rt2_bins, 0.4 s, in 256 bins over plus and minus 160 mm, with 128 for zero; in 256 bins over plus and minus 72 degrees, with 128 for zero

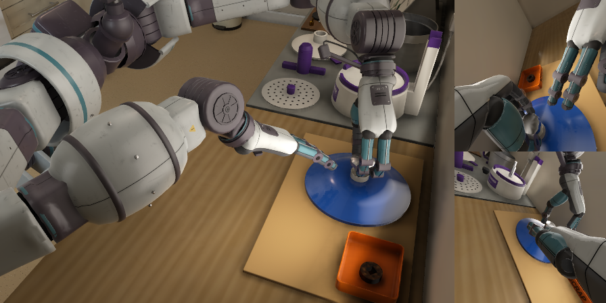R 616 -171 68, 1 0 -100, 76 64 1, 35, tips 73 128 92, 38 177 120, 6 190 126. L 779 -56 88, 1 0 -100, -42 91 0, 39, tips 22 -28 153, 31 -87 155, 6 -87 154. Base. Camera 786 -791 676, -29 71 -64, 93 38 -1

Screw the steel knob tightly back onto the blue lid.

0 128 128 128 128 128 128 180 128 128 128 128 128 128 128 128 128 128 129 128 129 128 66 204 128 128 128 128 128 128 128 128 128 128 128 128
